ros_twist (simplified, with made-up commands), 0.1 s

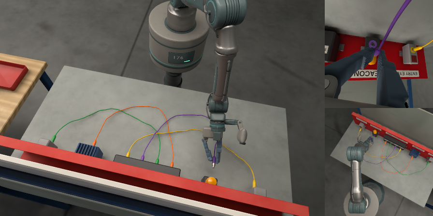R 754 73 974, 79 -7 -60, 24 95 19, 12. Base. Camera 1013 -211 1917, -50 7 -86, 10 100 2

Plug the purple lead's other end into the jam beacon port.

twist: {linear: {x: 0.033, y: -0.016, z: -0.003}, angular: {x: 0.00, y: 0.00, z: 0.00}}
gripper: {position: 0.000}
cmd_vel: {linear: {x: 0.000, y: 0.000}, angular: {z: 0.00}}
